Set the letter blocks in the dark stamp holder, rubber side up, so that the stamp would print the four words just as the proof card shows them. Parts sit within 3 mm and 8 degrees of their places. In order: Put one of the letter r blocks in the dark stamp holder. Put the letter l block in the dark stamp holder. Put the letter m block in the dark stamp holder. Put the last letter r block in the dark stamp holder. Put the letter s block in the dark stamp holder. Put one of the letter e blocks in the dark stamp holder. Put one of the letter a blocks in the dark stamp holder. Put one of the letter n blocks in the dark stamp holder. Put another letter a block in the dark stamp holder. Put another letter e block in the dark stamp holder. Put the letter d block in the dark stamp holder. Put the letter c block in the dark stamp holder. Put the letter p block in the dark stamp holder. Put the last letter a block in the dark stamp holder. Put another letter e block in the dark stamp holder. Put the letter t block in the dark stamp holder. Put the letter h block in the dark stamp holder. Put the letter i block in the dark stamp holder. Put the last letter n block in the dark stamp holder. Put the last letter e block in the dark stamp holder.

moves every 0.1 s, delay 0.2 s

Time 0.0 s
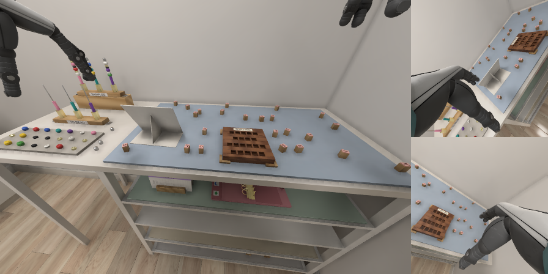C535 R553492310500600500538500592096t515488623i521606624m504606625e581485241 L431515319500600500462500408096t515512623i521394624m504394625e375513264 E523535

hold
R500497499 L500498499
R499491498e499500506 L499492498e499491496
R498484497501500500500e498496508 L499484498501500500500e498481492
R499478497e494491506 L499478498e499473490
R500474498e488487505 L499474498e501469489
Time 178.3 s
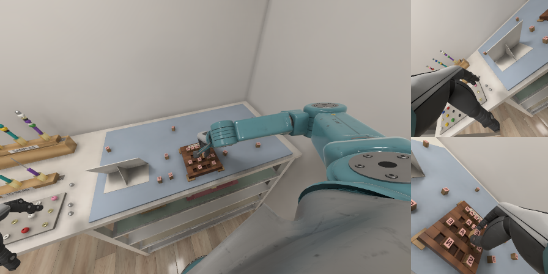C545 R499617344499600500463499593004t515533624i516560625m507544564e582561329 L395597268500600500540500408096t515512623i521394624m504394625e381512187 E465545

R500503500
hold
R500500500
hold
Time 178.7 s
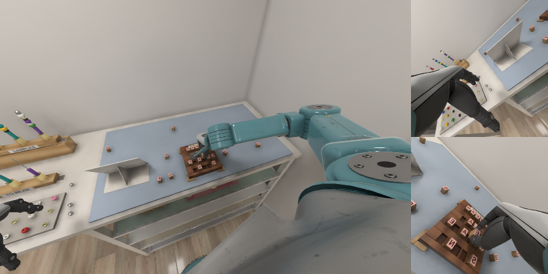C545 R498618344500600500465499594004t515533624i516560625m507544564e580563329 L395597268500600500540500408096t515512623i521394624m504394625e381512187 E465545

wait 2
R501504499501501501500
R501508499502502502500
R501509499
R500509500
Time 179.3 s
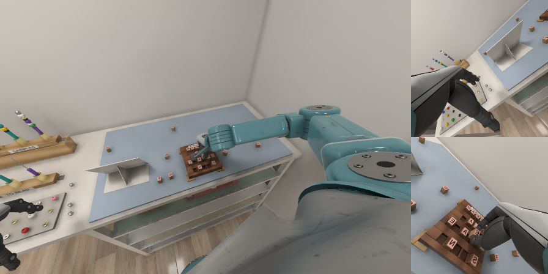C545 R498619344499600501466498594004t515533624i516560625m507544564e580563329 L395597268500600500540500408096t515512623i521394624m504394625e381512187 E465545

R500509500
R500508500
R500507500
R500506500
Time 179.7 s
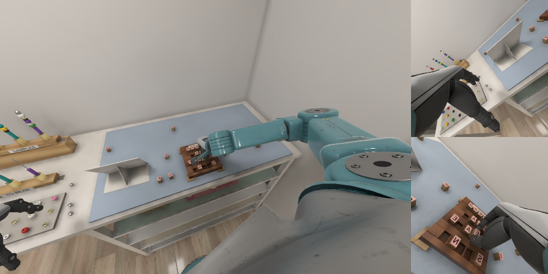C545 R498623344498600502467497594004t515533624i516560625m507544564e581565328 L395597268500600500540500408096t515512623i521394624m504394625e381512187 E465545

R500504500
hold
hold
hold
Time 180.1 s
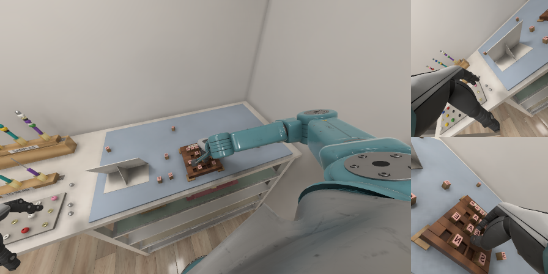C545 R498625344498600502467497594004t515533624i516560625m507544564e580566328 L395597268500600500540500408096t515512623i521394624m504394625e381512187 E465545

Rt501507498i501492497
Rt500499500i500499500
Ri500501500
Rt500499500i500502500
Rt500499500i500502500
Rt500498500i500502500
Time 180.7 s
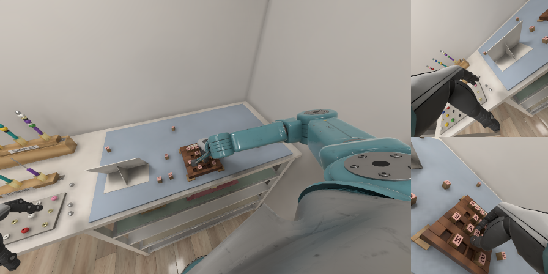C545 R498625344498600502467497594007t515531624i515561626m507544563e580566328 L395597268500600500540500408096t515512623i521394624m504394625e381512187 E465545

Rt500497500i499502500
Rt500498500i499503500m500500502
Ri500502500m500497504
Rm500499507
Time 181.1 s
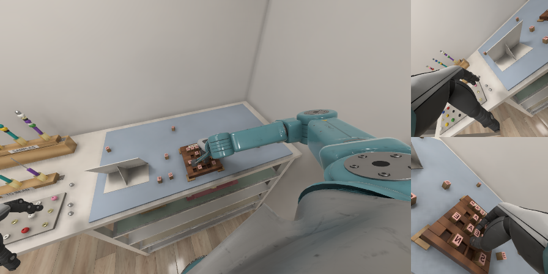C545 R498625344498600502467497594010t515529624i515564626m507544563e580566328 L395597268500600500540500408096t515512623i521394624m504394625e381512187 E465545

R500496500
R500489500
R502481503500498500500m500500502
R506474509500494500500m499500502
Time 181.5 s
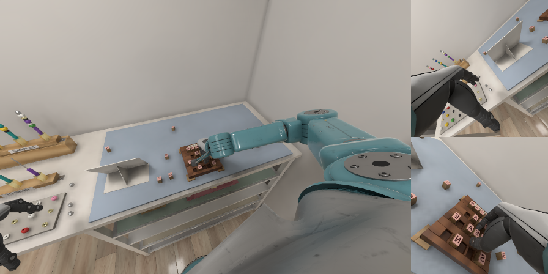C545 R498625344498600502467497594011t515528624i515566626m507543570e580566328 L395597268500600500540500408096t515512623i521394624m504394625e381512187 E465545

R512477518500488499500m499500502
R519489528499481499500m500500502
R524497536499475499500m500501502
R528499541499472500500
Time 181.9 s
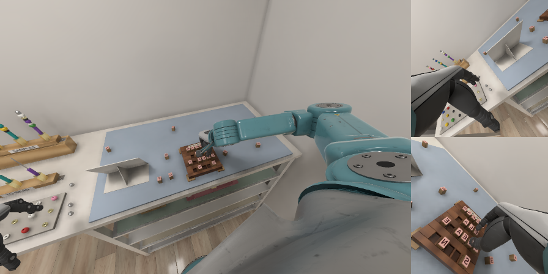C545 R501615348499600502458497591011t515528624i515566626m506543572e586560328 L395597268500600500540500408096t515512623i521394624m504394625e381512187 E465545

R528499542499472500500
R526499539500474500500
R523500536501476500500
R522500534501477499500
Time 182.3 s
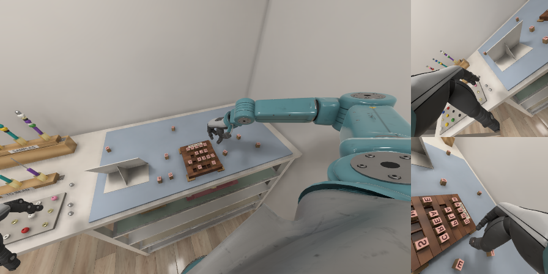C545 R513615364500600500426500568012t515528624i515566626m506543574e597550323 L395597268500600500540500408096t515512623i521394624m504394625e381512187 E465545

R522500533500477499500
R518503527500480500500
R513507520500485500500e485505510
R509508513500490500500
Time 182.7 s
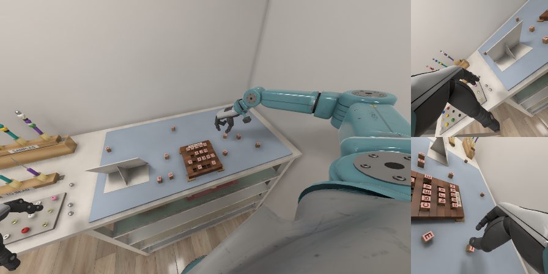C545 R523614380500600500408500539012t515528624i515566626m506544574e595550324 L395597268500600500540500408096t515512623i521394624m504394625e381512187 E465545

R505506507501494500500
R502505502
hold
R500501500
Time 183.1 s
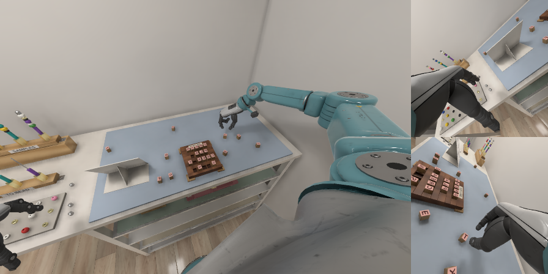C545 R527617386500600500403500523012t515528624i515566626m506544574e590552327 L395597268500600500540500408096t515512623i521394624m504394625e381512187 E465545

hold
hold
hold
R499507498t500497501i500503500
R498515495
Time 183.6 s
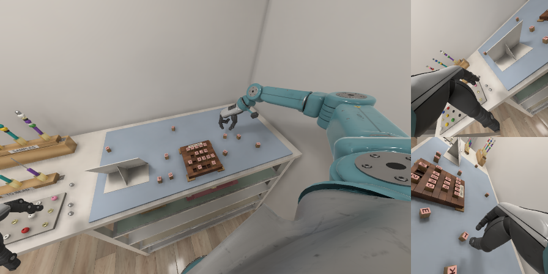C545 R527618386500600500403500522012t515528624i515566626m506544574e590553327 L395597268500600500540500408096t515512623i521394624m504394625e381512187 E465545

R498519495499501500500t500498500
R498519497
R499516499
R500512499
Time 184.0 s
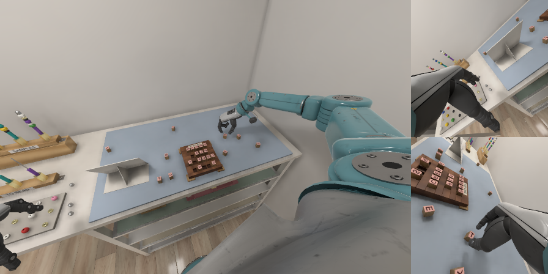C545 R526624385500600500403500523016t515525625i516568626m506544574e590555327 L395597268500600500540500408096t515512623i521394624m504394625e381512187 E465545

R500506500
hold
hold
Rt500503500i499496500
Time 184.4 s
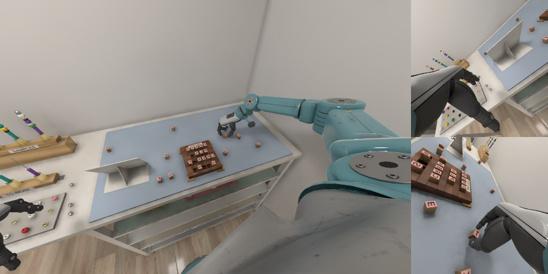C545 R526629385500600499403500523016t515525624i515569626m506544574e588557327 L395597268500600500540500408096t515512623i521394624m504394625e381512187 E465545

Rt501505500i500494500
Rt500505500i500494500
Rt500504500i501493500
Rt500504500i501493500
Rt500504500
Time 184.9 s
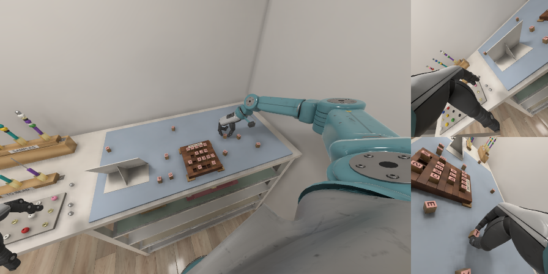C545 R526629385500600499403500523008t515530624i515563626m506544574e588557327 L395597268500600500540500408096t515512623i521394624m504394625e381512187 E465545

Rt501505499i501494498
Rt501511496i502488495m500500497
R500499500t501516494i502484493
R500493500i502485494m500500497
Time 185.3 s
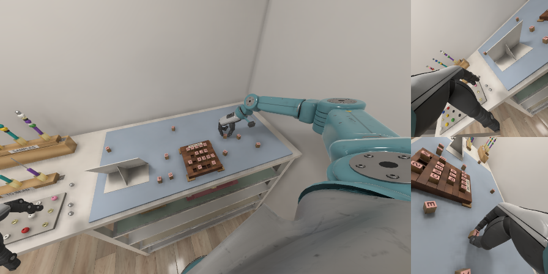C545 R526629385500600500403500523006t515531625i516560626m506544574e588557327 L395597268500600500540500408096t515512623i521394624m504394625e381512187 E465545

R499485499t502517495i503485495m500500497
R495481495500503500500t502516495i503485495m500500497
R491480489500507499500m500500497
R484482480500513499500
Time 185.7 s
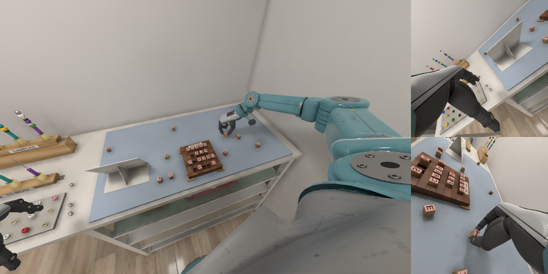C545 R526624384500600500403500524005t515532624i517559626m506544570e589556327 L395597268500600500540500408096t515512623i521394624m504394625e381512187 E465545

R477485473500517500500i501484494m500500497
R473491468500520501500
R471496466500522500500
R469499464499522500500m500500497
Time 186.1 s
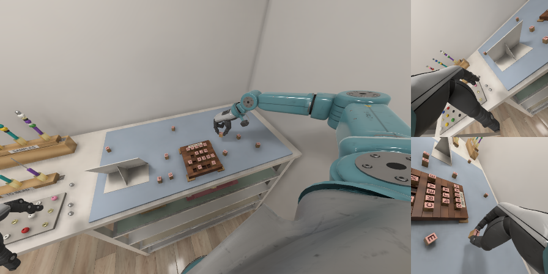C545 R518617375501600500410501543005t515532624i516559626m506544567e594551324 L395597269500600500540500408096t515512623i521394624m504394625e381512187 E465545

R468501464500523501500
R468501464500525501500
R468499464500525501500
R469499466500523500500
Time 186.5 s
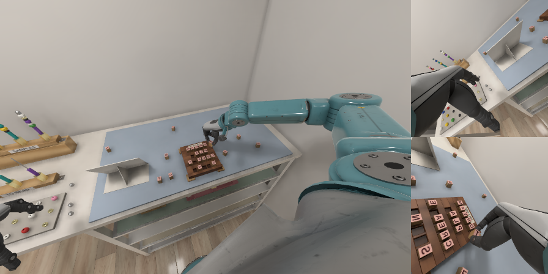C545 R505617359501600500429501571005t515532624i516559626m506544564e593552325 L395597268500600500540500408096t515512623i521394624m504394625e381512187 E465545

R472500469500521500500
R479500476501517500500
R485500482501512500500
R491503489500507500500
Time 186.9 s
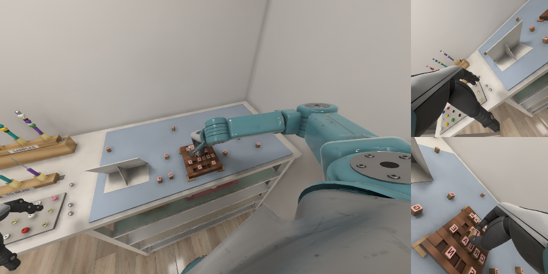C545 R492617345500600500456500590005t515532624i516559626m506544563e578563330 L395597268500600500540500408096t515512623i521394624m504394625e381512187 E465545

R495505494499504500500
R498505498
R499503499
R500502500
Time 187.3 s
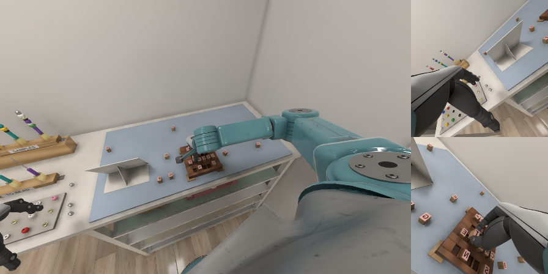C545 R488618340499600500465500594005t515532624i516559626m506544563e570568331 L395597268500600500540500408096t515512623i521394624m504394625e381512187 E465545

hold
hold
R501503500501502500500
R502507500502503500500
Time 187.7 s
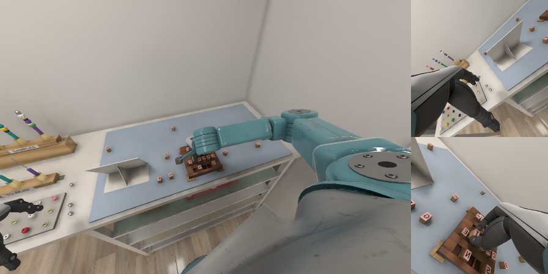C545 R488619340500600500465500594005t515532624i516559626m506544563e570568331 L395597268500600500540500408096t515512623i521394624m504394625e381512187 E465545

R501508500
R501508501
R500508501
R500507500
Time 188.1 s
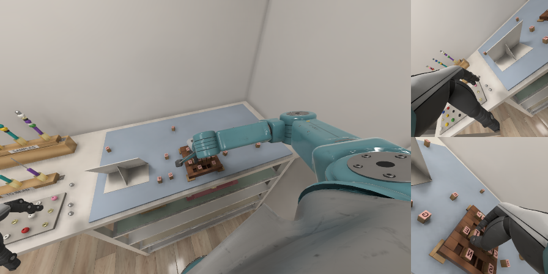C545 R489621340500600501468498595005t515532624i516559626m506544563e569570331 L395597268500600500540500408096t515512623i521394624m504394625e381512187 E465545

R500506500500500501500
R500506500
R500504500
hold
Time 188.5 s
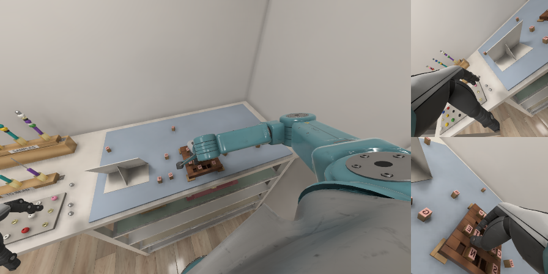C545 R489624341499600501468498595005t515532624i516559626m506544563e570571330 L395597268500600500540500408096t515512623i521394624m504394625e381512187 E465545

hold
Rt502512497i502488496m500501499
Rt501504499i501496499m500501500
Rt500499500i500501500m500499500
Rt500499500i500501500m500499501
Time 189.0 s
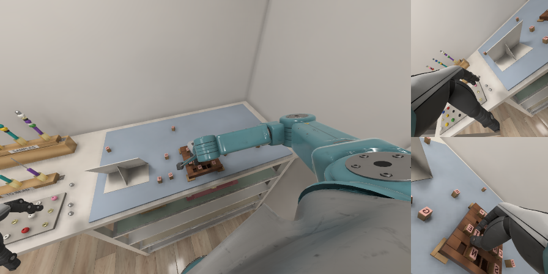C545 R489625341499600502468498595005t515532624i516559626m506544563e570571330 L395597268500600500540500408096t515512623i521394624m504394625e381512187 E465545

Rt500498500i500502500
Rt500498500
Rt500497500i499503500
Rt500498500i499504500m500500501
Rt501500500m500499505
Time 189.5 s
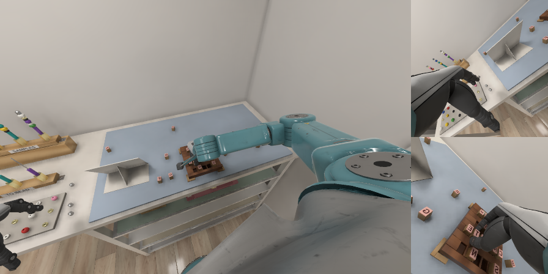C545 R489625341499600502468498595009t515529624i516562626m506544564e570571330 L395597268500600500540500408096t515512623i521394624m504394625e381512187 E465545

Rt500501500m500500504
R500499500m500500507
R500493500
R500484501m500500505
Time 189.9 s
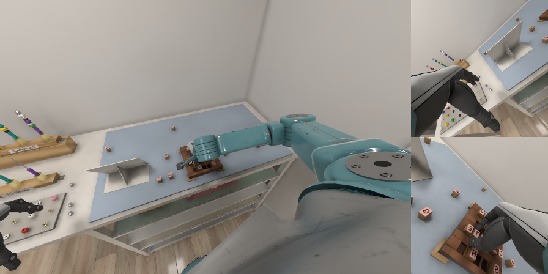C545 R489625341499600502468498595012t515528624i515566626m507543567e570571330 L395597268500600500540500408096t515512623i521394624m504394625e381512187 E465545

R497477507500501500500
R493475515499503501500
R488483527498505503500
R483494537498507505500m500500501
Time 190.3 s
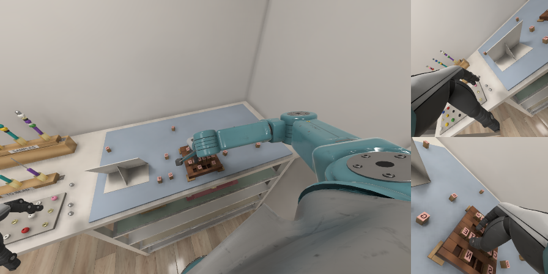C545 R488619342499600502468498595011t515528624i515566626m507543573e569569331 L395597269500600500540500408096t515512623i521394624m504394625e381512187 E465545

R479500544498508506500e484498504
R478500549499509506500e480498505
R477500550499509507500e477500504
R476501550499509507500e473501503
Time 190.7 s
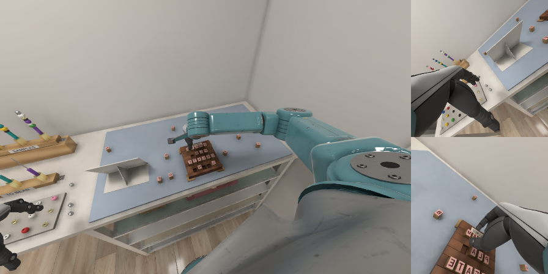C545 R481615356492600499478500597011t515528624i515566626m507543574e564567333 L395597268500600500540500408096t515512623i521394624m504394625e381512187 E465545

R476500551500509507500e470500502
R477500550500509507500e467499501
R479501546500508506500e466498500
R481502541501507506500e466497498
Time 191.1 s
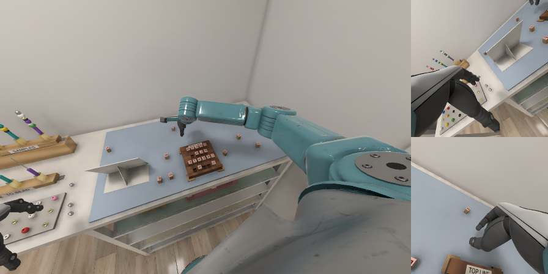C545 R470615378483598498491500600011t515528624i515566626m507543574e552567335 L395597269499600500540500408096t515512623i521394624m504394625e381512187 E465545

R485506532501506505500e470498497
R489509523501505503500
R494509514501503502500
R497506508
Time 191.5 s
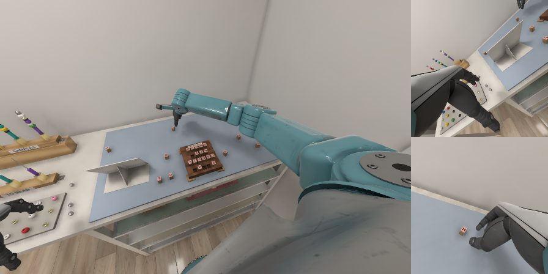C545 R462616396474597499502501600011t515528624i515566626m507543574e538566334 L395597269499600500540500408096t515512623i521394624m504394625e381512187 E465545

R499505503
hold
hold
hold
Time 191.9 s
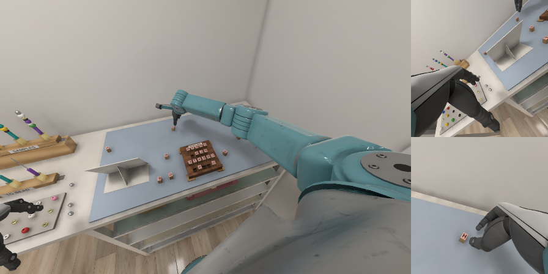C545 R460619400473596500504501600011t515528624i515566626m507543574e532566333 L395597268500600500540500408096t515512623i521394624m504394625e381512187 E465545

hold
R495507500t500497500i500502499
R490514500501500500500
R489518500i500502500
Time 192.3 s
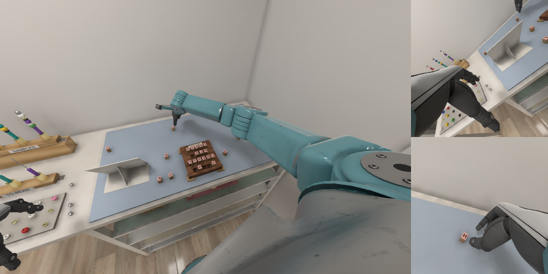C545 R460619400473596501504500600011t515528624i515566626m507543574e532566333 L395597269500600500540500408096t515512623i521394624m504394625e381512187 E465545

R492518500
R494515500
R496511500
R498506500
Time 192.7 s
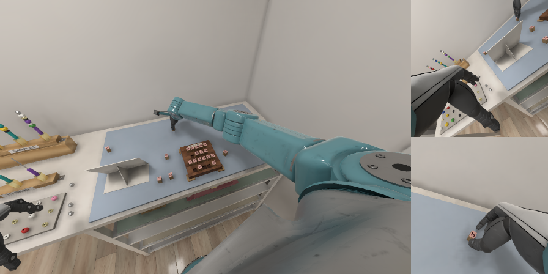C545 R456627400473596501504500600015t515525624i515568626m507543574e526568330 L395597268500600500540500408096t515512623i521394624m504394625e381512187 E465545

hold
hold
Rt500503500i500496500
Rt500505500i500494500
Rt500505500i500494500
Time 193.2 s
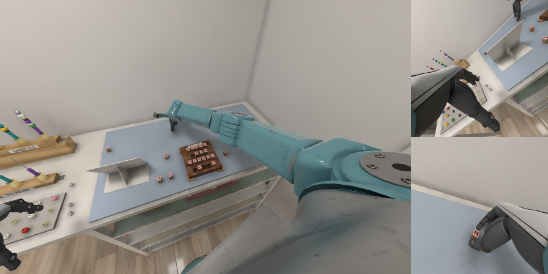C545 R455629400473596502504500600015t515525624i515568626m507543574e523569329 L395597269500600500540500408096t515512623i521394624m504394625e381512187 E465545

Rt500504500i501493500
Rt500504500i501494500
Rt500501500i500497499
Rt501505499i501494498m500500499
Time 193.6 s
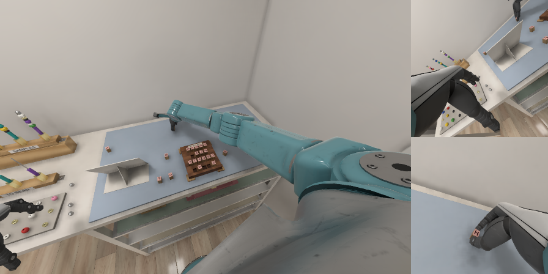C545 R455629400473596502504500600007t515530624i515561626m507543574e523569329 L395597269500600500540500408096t515512623i521394624m504394625e381512187 E465545

Rt501511497i502488496m500500497
R500499500t502516495i503485495
R500492500m500500497
R500486499t501516495i502484495m500500497
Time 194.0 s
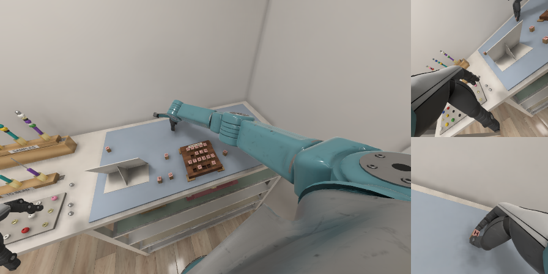C545 R455629400473596502504500600005t515531624i516559625m507543572e523569329 L395597268500600500540500408096t515512623i521394624m504394625e381512187 E465545

R504489495500499500500i502484494m500500497
R509495489500498500500m500500497
R516497480500497500500
R522496472500495500500t502516495m500500497e548506507
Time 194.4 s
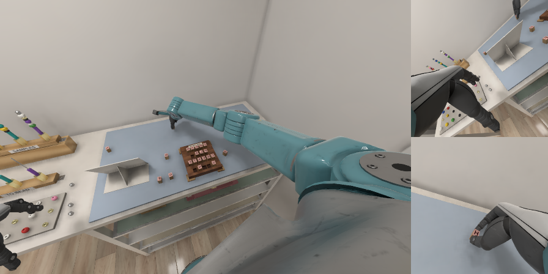C545 R456625398473596502503499600005t515531624i516559626m507543569e527568330 L395597269500600500540500408096t515512623i521394624m504394625e381512187 E465545

R527492465499494500500e553502506
R530488462499493500500m500500497e553499503
R531485461499492500500e551496500
R530485460499492500500e547493497
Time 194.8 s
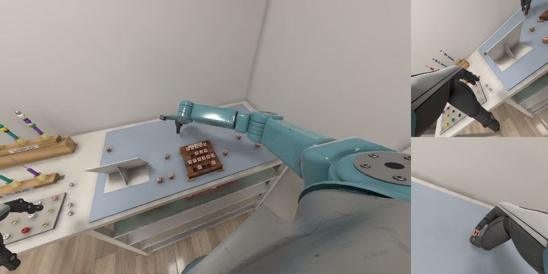C545 R466621386472596500496499600005t515531624i516559626m507544566e546571333 L395597268500600500540500408096t515512623i521394624m504394625e381512187 E465545

R530491460499493500500m500501498e543493495
R530497461499493500500
R530501461499493499500
R530500461499493499500
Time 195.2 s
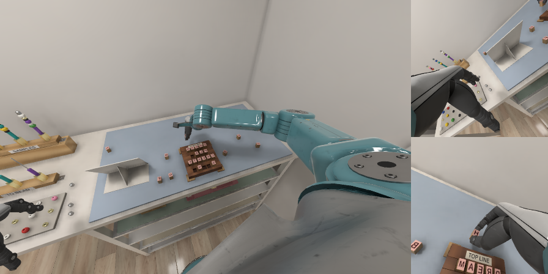C545 R479617368472596497485499599005t515531624i516559626m507544563e567569332 L395597269500600500540500408096t515512623i521394624m504394625e381512187 E465545

R530500461499493500500
R530500461499492500500
R528501464499493500500
R524501468499494500500
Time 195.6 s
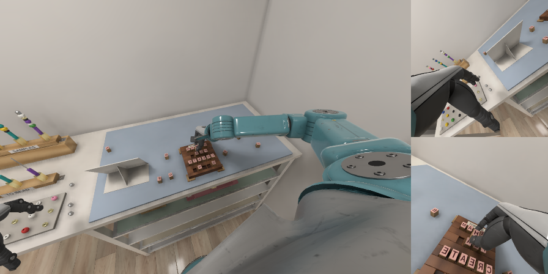C545 R493617351473596494475499597005t515531624i516559626m507545563e583565327 L395597268500600500540500408096t515512623i521394624m504394625e381512187 E465545

R519501476500495500500
R514501483500497500500
R508503490499498500500t503516495
R504505494
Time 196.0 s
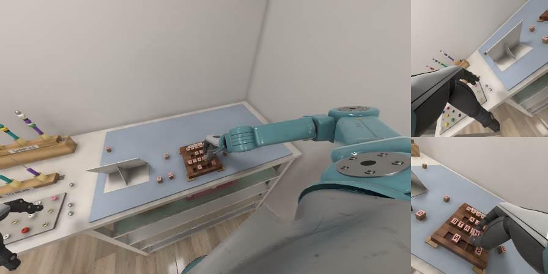C545 R502617339474596492467499594005t515531624i516559626m507545563e595559321 L395597269500600500540500408096t515512623i521394624m504394625e381512187 E465545

hold
R500502500
hold
R500501500
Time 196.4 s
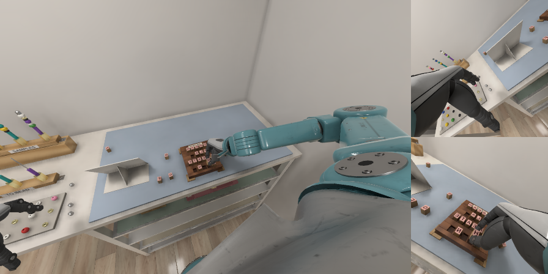C545 R504618336474596491466499594005t516531624i516559626m507545563e598558320 L395597268500600500540500408096t515512623i521394624m504394625e381512187 E465545

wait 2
R501504500500501499500
R502507500500502498500
R502509500501502498500
R501509500
